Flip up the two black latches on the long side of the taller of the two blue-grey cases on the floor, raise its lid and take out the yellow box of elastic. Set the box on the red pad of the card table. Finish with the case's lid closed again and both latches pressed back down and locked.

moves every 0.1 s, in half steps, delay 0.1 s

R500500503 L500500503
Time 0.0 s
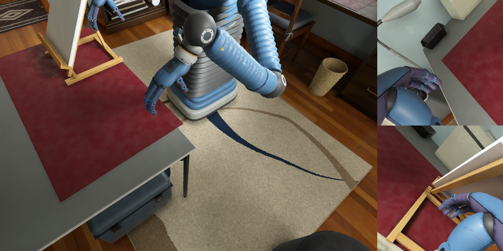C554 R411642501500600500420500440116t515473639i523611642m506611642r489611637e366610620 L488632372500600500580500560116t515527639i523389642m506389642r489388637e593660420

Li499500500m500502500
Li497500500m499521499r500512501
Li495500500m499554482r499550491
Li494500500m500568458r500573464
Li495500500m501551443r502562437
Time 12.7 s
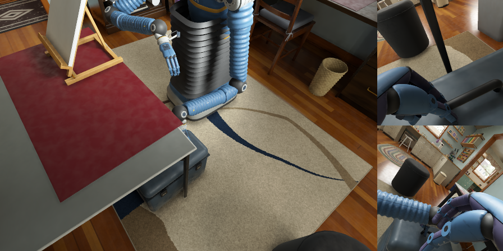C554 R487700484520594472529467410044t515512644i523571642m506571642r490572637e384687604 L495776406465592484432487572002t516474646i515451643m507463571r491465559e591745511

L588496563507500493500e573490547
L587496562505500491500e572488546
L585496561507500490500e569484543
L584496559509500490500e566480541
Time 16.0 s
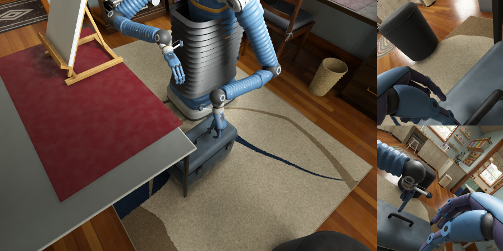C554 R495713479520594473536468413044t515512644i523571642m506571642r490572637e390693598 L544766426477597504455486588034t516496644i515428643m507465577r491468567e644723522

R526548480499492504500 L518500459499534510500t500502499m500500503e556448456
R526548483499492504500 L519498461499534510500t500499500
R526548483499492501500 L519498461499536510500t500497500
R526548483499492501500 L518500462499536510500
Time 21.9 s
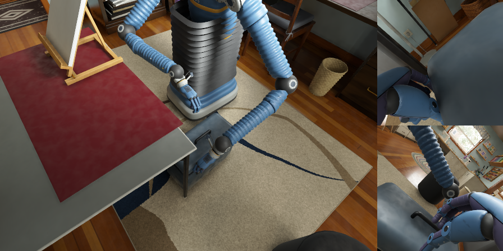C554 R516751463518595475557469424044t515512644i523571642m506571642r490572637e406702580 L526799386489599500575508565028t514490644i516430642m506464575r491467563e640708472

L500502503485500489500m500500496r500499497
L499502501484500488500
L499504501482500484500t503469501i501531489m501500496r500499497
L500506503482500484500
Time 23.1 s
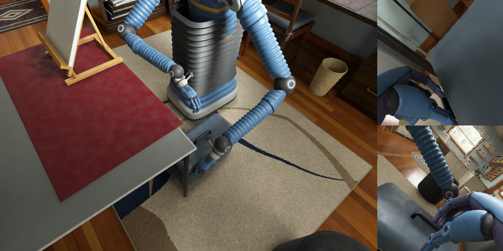C554 R516751463518595475557469424044t515512644i523571642m506571642r490572637e406702580 L530801381492600496576509565027t513489645i517430642m507463567r491464558e641703467

L518534484524498519500t503468499i501531488e493454439
L515534489524498519500e483492474
L508526494519498515500e480516498
L503516500509500508500t508468500e486518504
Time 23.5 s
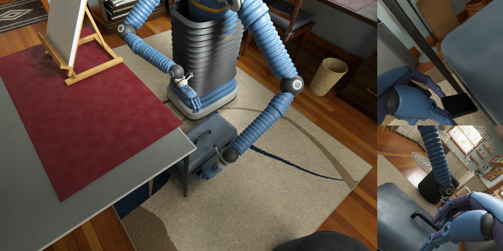C554 R516751463518595475557469424044t515512644i523571642m506571642r490572637e406702580 L533806377478597513574508566028t509489644i516430642m506462566r491464558e639698459

L499508504503500503500
hold
hold
R500502500 Lt505482502i501518495m500501500
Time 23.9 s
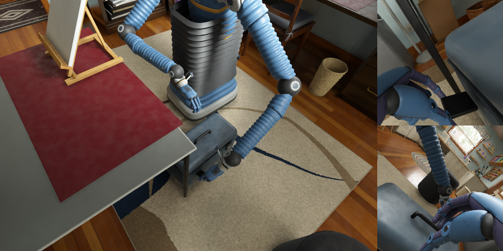C554 R516751463518595475557469424044t515512644i523571642m506571642r490572637e406702580 L533806377475596515574509566028t509489644i516430642m506462566r491464558e639699460

L499502507t500498500i500502500m500500499
R503504500 L510484507503498500500t500501500i500499500m500500499
L524464506506498503500m500500499
R501502499 L546452512507498507500t500502500i500502499
R501504496 L565452521510500509500t499502500
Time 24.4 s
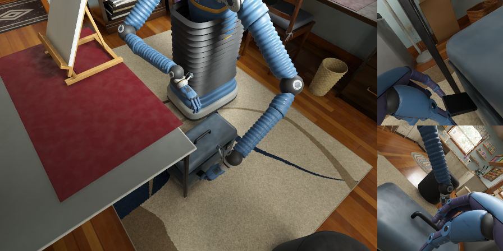C554 R516751462518595475557469424044t515512644i523571642m506571642r490572637e406702580 L536801378474595517574508567033t510490644i516423643m506462566r491464558e644694461

R508506483501498501500 L578456533515500513500t501504499i500499499m500501502r500501502
R511510467 L583460540516500515500t502503499i499496500m501503507r500502506
R515512454501496501500 L586466548516500515500t503502499m501505507r500502506
R516518452503496503500 L585472555516500515500t503500500m501501506r500502507e550494570
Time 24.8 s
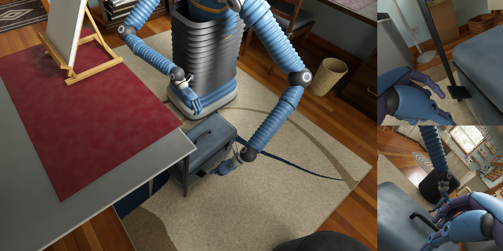C554 R517753457518595476558470424044t515512644i523571642m506571642r490572637e408700573 L552792386465590527573508568035t512494643i516424642m506464570r491466561e656692474

R517516451503496503500 L584476562515500513500t502500500m500500503r500502506
R519518452501496501500e525472439 L584480565513500512500m500500503r500502506
R517518454501496501500e527474443 L582484571513500512500m500500503
R517518454501498501500e536492454 L582490574513500512500
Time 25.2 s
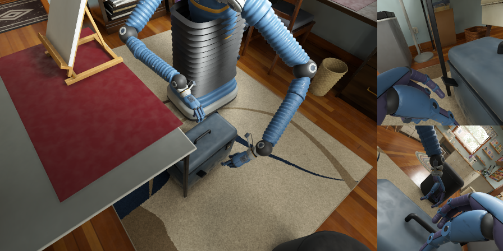C554 R521757447517596478561472426044t515512644i523571642m506571642r490572637e413695561 L569787399457583535572508569036t515495644i515424642m507464574r491469569e666690490

R520520456503498503500e546516466 L580494575512500511500m500500503
R521520459503498503500e554528476 L573492571510500509500m500500503
R521522462502498504500e557532482 L546494544
R522524466502498504500e560534484 L518498516503500503500m500500502
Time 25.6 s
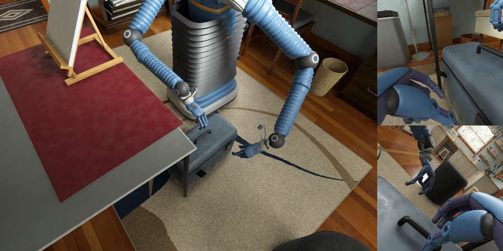C554 R525761437516597481563476426044t515512644i523571642m506571642r490572637e424699555 L585785414451577541571508570036t515495644i515424642m507464577r491469570e672689505

R522528469504500504500e562536486 Lm500501502
R523526475e562534488
R516516485500500503500e541520494
Re518506495
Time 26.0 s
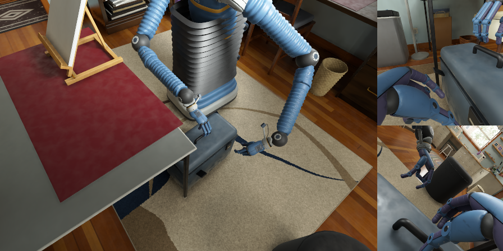C554 R530766431514598484564479426044t515512644i523571642m506571642r490572637e435706553 L586785415451576542571508570036t515495644i515424642m506464578r491469570e672689505

hold
R500500503500500500500
hold
R500502500 L497502503499500499500
R501510499e511510499 L491508513488500489500
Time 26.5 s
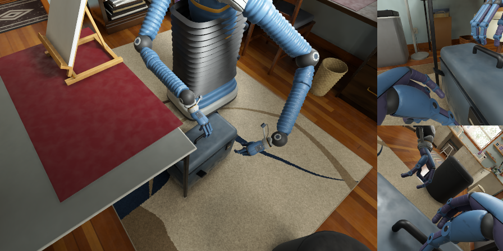C554 R530767431513598484564479426044t515512644i523571642m506571642r490572637e435706554 L586785415451576542571508570036t515495644i515424642m506464578r491469570e672689505

R501520499e522520506 L483512525478500480500
R503524500e526524507 L477514531472500477500
R503522497e527518506 L476514530472500477500
R503526497 L477518531473500476500
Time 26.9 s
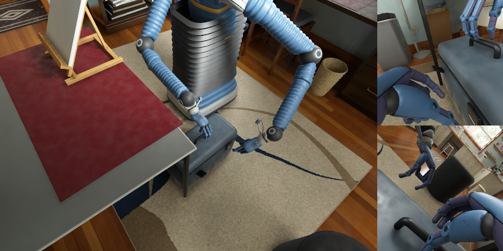C554 R530770430513598484564479426044t515512644i523571642m506571642r490572637e439711555 L582788419462588529572509569036t515495644i515424642m506464578r491469570e677682507

R504524498 L476516530473500476500
R503522500 L480516525478500480500
R501520499 L483516522484502485500e506462457
R501516499 L486516522485502489500e499508507
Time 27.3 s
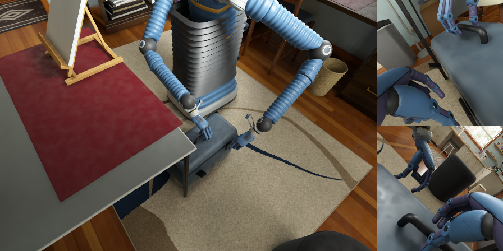C554 R531775430513598484564479426044t515512644i523571642m506571642r490572637e442712555 L579792424477596513574508567036t515495644i515424642m506464578r491469570e680670497

L481518524485500489500e490556559
L480522522488500489500e481576577
R499500501 L483528519493500493500e479562556
L488528516e484536526
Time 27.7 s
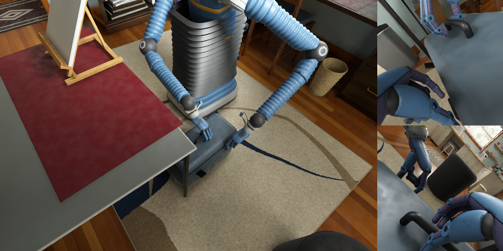C554 R531777430513598484564479426044t515512644i523571642m506571642r490572637e442712555 L575796428484599504575509566036t515495644i515424642m506464578r491469570e677683511

L493518510499500499500e492514506
Le499502499
hold
hold
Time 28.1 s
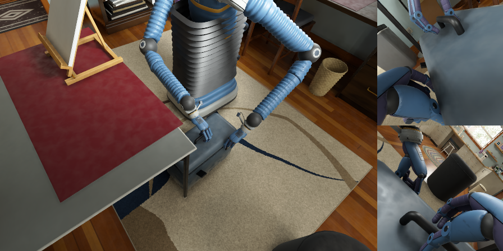C554 R531777429513598484564479426044t515512644i523571642m506571642r490572637e442712555 L574799429485599503575509566036t514495643i515424642m506464578r491469570e676686512

Rt500503500i500498500m500498500r500498500 Lt501498500i500502500m500502502
Rt500505500i500495500m500495500r500495500 Lt501495501i500505500
Rr500495500 Lt501499500
Rt499499500i500495500m500495500r500495500 Lt501500500i500505500m500501502
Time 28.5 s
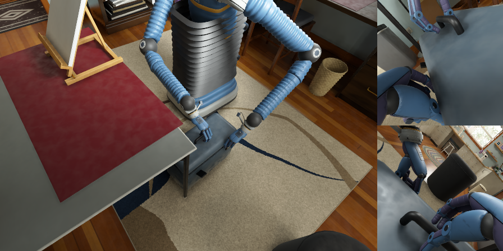C554 R531777430513598484564479426037t515515644i523567642m506567642r490567637e442712555 L574799429485599504575509566033t514494644i515427642m506465579r491469570e676686512

Ri500495500m500495500r500495500 Lt501498501i500502500
Ri500495500m500495500r500495500 Lt501485502i501513496m500501499r500499498
Ri500495500m500495500r500495500 Lt502472502i502525492m500500496r500500496
Ri500495500m500495500r500495500 Lt502465501i503530489r500500496
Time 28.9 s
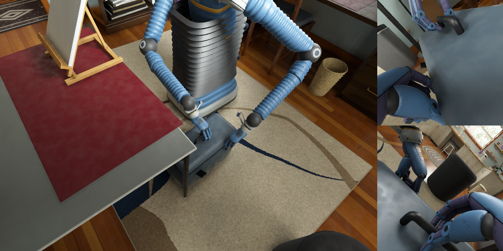C554 R531777430513598484564479426033t515513644i523561642m506561642r490561637e442712555 L574799429485599504575509566030t514492644i515429642m506465578r491468568e676686512

Ri500495500m500495500r500495500 Lm501500496r500499496
Ri500495500m500495500r500495500 Lt502467500i502532488m501500496r500499496
Ri500495500m500495500r500495500 Li502532488
Ri500495500m500495500r500495500 Lm500500496r500499497
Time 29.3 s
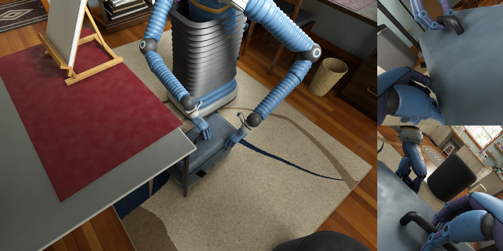C554 R531777430513598484564479426026t515513644i523555642m506555642r490555637e442712555 L574799429485599503575509566028t513490644i514429642m507464575r491468563e676685513

Ri500495500m500495500r500495500 Lt503468500r500499497
Ri500495500m500495500r500495500
Ri500495500m500495500r500495500 Lm500500496r500499497
Ri500495500m500495500r500500499
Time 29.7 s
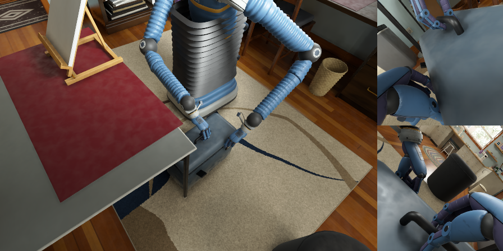C554 R531777430513598484564479426020t515513644i523549642m506548642r490550638e442712555 L574799429485599503575509566028t513489644i515429642m506463573r491466560e676685512

Rt501509501i499497498m500499499r500498499
Rt501522501i498492495m500497497r500496498 Lm501500496r500498499
Rt502534499i496487492m500495495r500495498
Rm500493496r500494497
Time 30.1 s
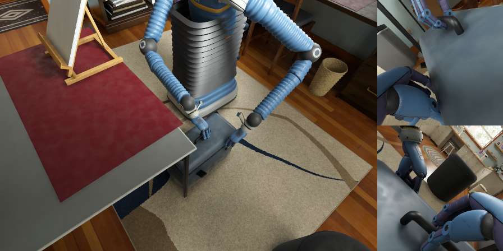C554 R531777430513598484564479426011t515521645i522546641m506546641r489550638e442712556 L574799429485599503575509566028t513489644i515429642m507463569r491464558e676685513

Rt501530498i496484492m499491496r501493497 L497502500499500499500m500500497
L497502500494500495500
L496502502491500492500
Rt502526497i501483492 L497502503490500491500
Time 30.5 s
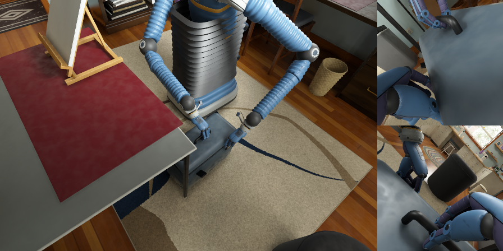C554 R531777430514598484564479426006t513525646i517546641m505545641r490550638e442712556 L574799429488599500575509565028t513490644i515429642m506462567r491464558e675689518

L499502501488500489500
L500502500485500487500t504469500i503531489
Ri491486493r500493496 L500502500484500485500
L500502500482498484500
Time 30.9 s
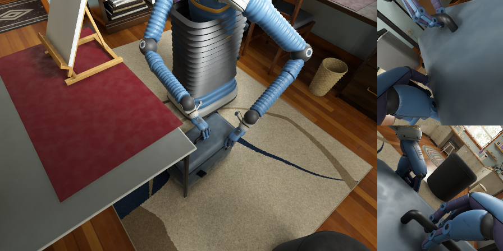C554 R531777430513598484564479426006t515523646i527545642m505544641r490549638e442712556 L575799429495600492576509564028t514489644i516429642m507462567r491464558e671695527

Ri492485492m500494497 L500504500482498484500
L497506500482500484500
L500508497484500485500
L505512491493498493500t502468500
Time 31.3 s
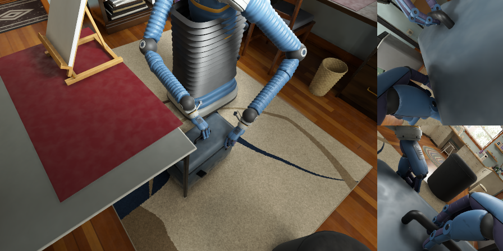C554 R531777430513598484564479426006t514524646i522545642m505544641r489550638e442712556 L576798427501599485577509564024t515488645i515435641m507462567r491464558e668700533

L511516485503498503500
L515516481513500512500t502472496i501514496
L519516479519500517500t501475496e545420379
L519516479521500519500t499508499i498485508m501504503r500502502e536416368
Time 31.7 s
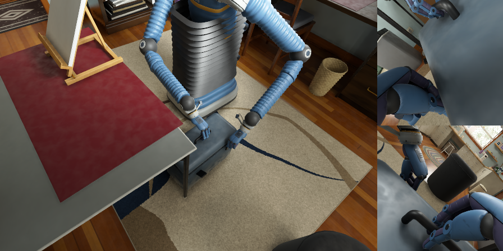C554 R531777430513598484564479426006t514524646i522545642m505544641r489550638e442712556 L578802424493600494576509565000t516467645i516455636m506460566r491464558e673691517

L516516482519500517500t499505499i499488507m500505514r500505513e524412363
R500496497 L512512487513500512500t499501498i499493505m500505514e512436400
Rm500495497 L508506494t498498499i500502501r500502509e503470452
Lt498496499i500505500e499492486
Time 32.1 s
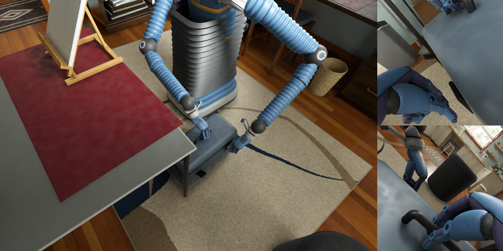C554 R531777430513598484564479426006t514524646i522546642m505544641r489550638e442712556 L581804422484599504575509566000t517470644i515445642m506465577r491469570e677679499

R503496497 Lt498495499i500505500
Li500505500
L501500501t498495500i500506500
Lt498495499i500505500
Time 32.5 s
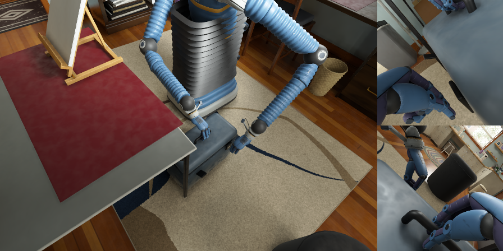C554 R531777430513598484564479426006t514524646i522546642m505544641r489550638e442712556 L581804422484599504575509566000t516466644i515451642m506465579r491469570e677679499

Lt499495500i501504498m500501501r500500499
R500500500 Lt499495499i501504498m500500498r500499497
Lt499494499m500500497r500500496
Ri497485492m501496498 Lm500500497r500500496
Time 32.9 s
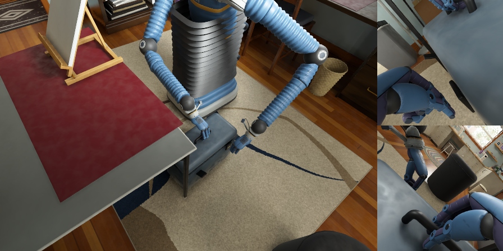C554 R531778430514598484564479426005t514525646i522546642m505544641r489550638e442712556 L581804422484599504575509566000t517465644i516452642m506464577r491468568e677679499

Lm500500497r500499497
Lt499496499i500504498r500499498
Lr500499498
L500498500506500505500e500486476
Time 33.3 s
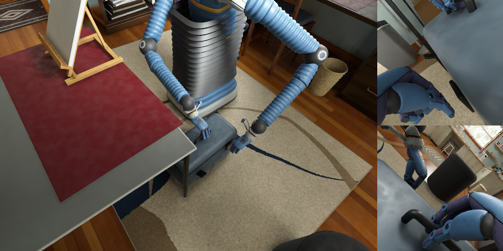C554 R531777430513598484564479426005t515525646i526546642m506544642r489550638e442712556 L581804422484599504575509566000t517463643i515452642m506464576r491467564e677679499

L503494497513500509500t499497499e499494486
L504494496515500511500m500501498
L501492499513500512500
L500494500510500509500t499498499i500504499
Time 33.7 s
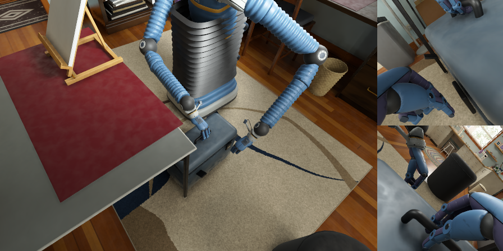C554 R531778430513598484564479426005t515525646i526546642m506544642r489550638e442712556 L581803422477596514574508567000t517463643i515451642m506464576r491467564e676681501

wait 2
Li501504498m499501498
Lm499500499
L500500500t499505500i501497500m499501500r500500501
Lt499521500i500483501m499501502r500501504
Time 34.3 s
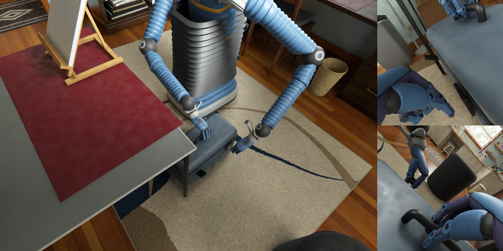C554 R531778430513598484564479426005t515525646i526546642m506544642r489550638e442712556 L581803421475596516574508567000t517463643i515451643m505464576r491467564e675683502

Lt499532499i501476500m499502505r500501507
Rt501525497m499497498r500493497 Li500475500m499501505
Lt499519498i500485499m499500503
Lm500500501
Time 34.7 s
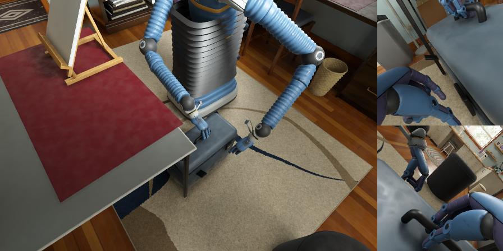C554 R530777430513598484564479426006t515524646i526546642m506545642r489550638e442712556 L581803421475596516574508567031t516491644i516424643m504466581r491468570e675683502

Lt499505499m501500500
Ri493484491r501492496 L500498500
L507480495501500501500i499500500m501500500
L515458489504500504500t499501500i499501500m501500500e512482505
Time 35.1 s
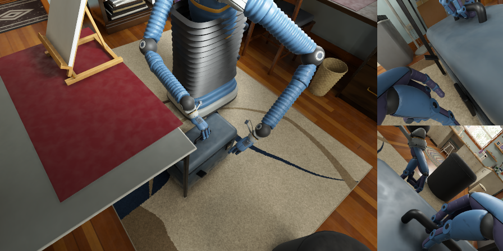C554 R531778430513598484564479426006t515525646i524546642m506545642r489550638e442713556 L581801421475595517574508567036t516494644i516422642m505466581r491468571e676682502

L521446486509500511500e511488515
R503500500 L525446485515498516500t499500500e505500521
L529446483521498519500m501500500e500508521
L530446484522500520500e498510514
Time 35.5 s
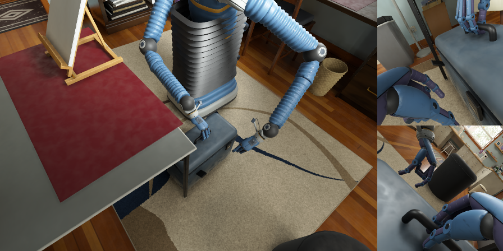C554 R531778430513598484564479426006t514525646i524546642m506545642r489550638e442712556 L586789418465590526573508568036t515495644i515423642m506466581r491468571e678680506

L532446483524500524500e496510507
L532450486525500523500
Rm500497499 L521466489516500515500
hold
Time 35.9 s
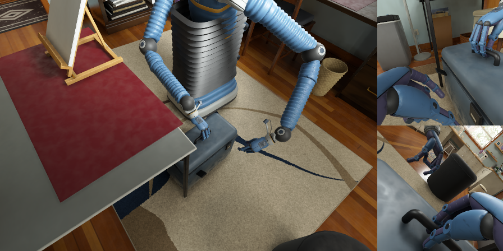C554 R531778430513598484564479426006t514525646i524546642m506545642r489550638e442712556 L591778416453579539571508569035t515495644i515423642m506466581r491468571e677681507

L501500501501500501500
L499500501
L497502503499500499500
L485512511490500491500
L471522523481500483500
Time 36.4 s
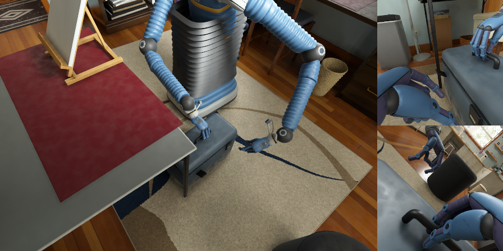C554 R531778430513598484564479426006t514525646i524546642m506545642r489550638e442712556 L591779416453579539571508570035t515495644i515423642m506466581r491468571e678681507

L466528529475500477500
L463528529473500476500e516462485
L463528529473500476500e515450460
L465528527475500477500
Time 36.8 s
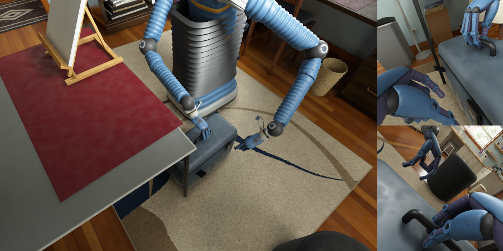C554 R531778430513598484564479426006t514525646i524546642m506545642r489550638e442712556 L584785421468592524573508568035t515495644i515423642m506466581r491468571e681673504

L472524526481500483500e504446430
L477520522485502489500e498474458
L480518519487502491500e496510499
L480522517488500489500e491556551
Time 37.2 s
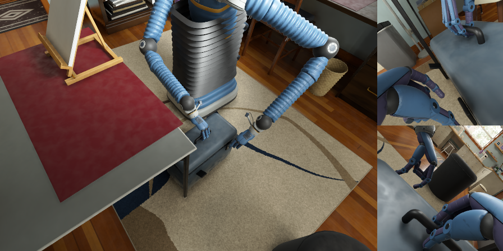C554 R531778430513598484564479426006t514525646i524546642m506545642r489550638e442712556 L579791425479597511574509566035t515495644i515423642m506466581r491468571e681667495

L477526520488500489500e482590586
L478528521491500492500e478578572
L484530518
L489520512
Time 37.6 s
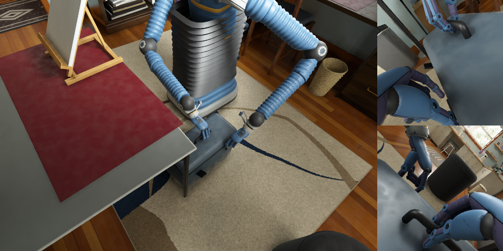C554 R530778430513598484564479426005t514525646i524547642m506545642r489550638e442712556 L575796429485599504575509566035t515495644i515423642m506466581r491468571e677682510

hold
L500502503
hold
Li500501500
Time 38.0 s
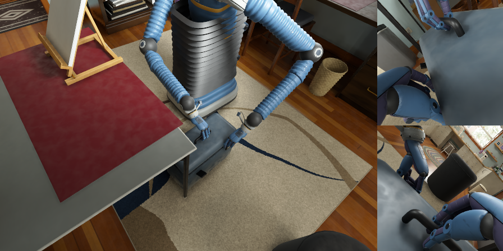C554 R531778430513598484564479426005t514525646i524546642m506545642r489550638e442712556 L574798429485599504575509566035t515495644i515423642m506465581r491468571e677683510

L499500501496500496500t499496500i500504500
L497500503493500493500t499495500i500505500
L497500503491500495500i500505500
L499500501t500495500i500505500
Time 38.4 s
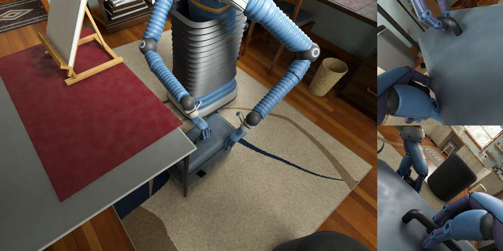C554 R531778430513598484564479426005t514525646i524547642m506545642r489550638e442712556 L574798429488599500575509565031t515492644i515427642m506465581r491468571e675688516

Lt500492501i500507498m500501499r500500499
Lt501480502i502519495m500501496r500500496
Lt501468501i503529490m500500496
Rm500498499 Lt501466500i503531489m500500496r500500496
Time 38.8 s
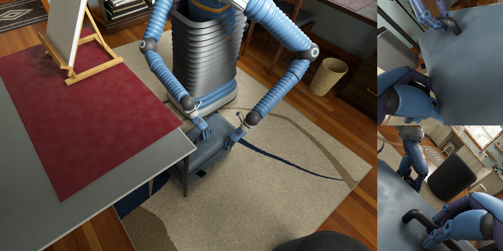C554 R531778430513598484564479426005t514525646i524546642m506545642r489550638e442712556 L574798429488599500575509565026t515488645i515429642m506464579r491468567e675687516

L499500501499498499500t502466499i503532488m501500496r500499496
L496500502494498495500m501500496
L496500502491500492500r500499497
L497500500490500491500t502467500m500500496r500499497
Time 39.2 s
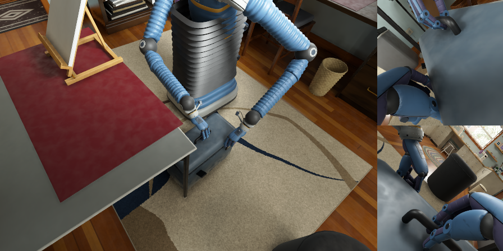C554 R531778430513598484564479426005t514525646i524547642m506545642r489550638e442712556 L575798429490599497575509565026t515487645i516429642m507463577r491467563e674690520

L497502500488500489500
L497502500487498488500m500500496r500499497
L497502500485498487500
L499502501485500487500m500500496r500499497
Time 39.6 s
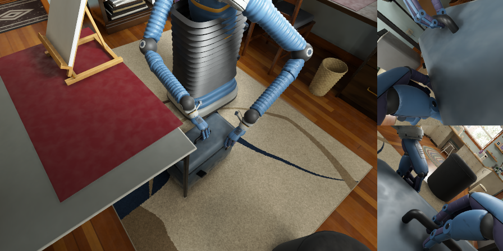C554 R531778430513598484564479426005t514525646i524547642m506545642r489550638e442712556 L575798429495600492576509565025t515486645i516429642m506463574r491466560e672695526

L497504503485500487500
L496504502485498487500
L497504503484498488500t504469499i502531489m501500496r500499500
L496504502485500489500
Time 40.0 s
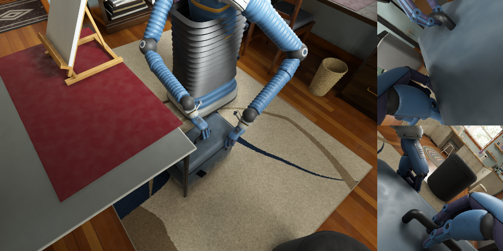C554 R531778430513598484564479426005t514525646i524547642m506545642r489550638e442712556 L576798428500599486576509564025t513486645i516429642m506463571r491465558e668699533

L496506502487500488500
L503508497494500495500t506468500m500500496
Ri495484492 L508512491504500504500
L515518481513500512500t503467499i503531488
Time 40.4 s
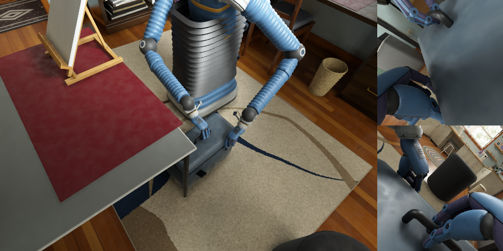C554 R531778430513598484564479426005t514525646i523547642m506545642r489550638e442712556 L577798427501599486577508563026t513487645i515429642m506462568r491464558e669698531

L520522475519498517500
Ri498485492 L519526476521498519500e533426377
L516526482519500517500e523422373
L516528485519498515500e512424373
